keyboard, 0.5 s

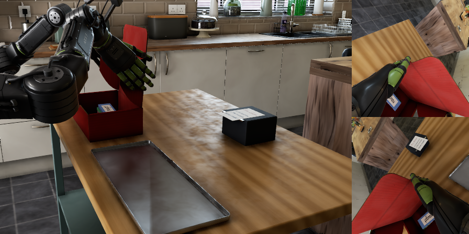R -144 184 1115, -2 34 94, 76 62 -21, 28, tips 55 104 74, 26 142 100, 4 153 102, -18 146 96, -40 123 85. L -190 185 1206, 72 33 -61, -32 -62 -71, 28, tips 55 -104 74, 26 -141 100, 5 -154 102, -17 -145 96, -41 -125 80. Base. Camera 403, 0 31 95, 100 -1 0

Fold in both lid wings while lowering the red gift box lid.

R> a3 w7 x1 thumb 0 0 -1 index 0 -1 1 ring 1 -1 1 L> d4 s6 x1 thumb 0 0 1 index 0 -1 -1 middle -1 3 3 little 0 0 1
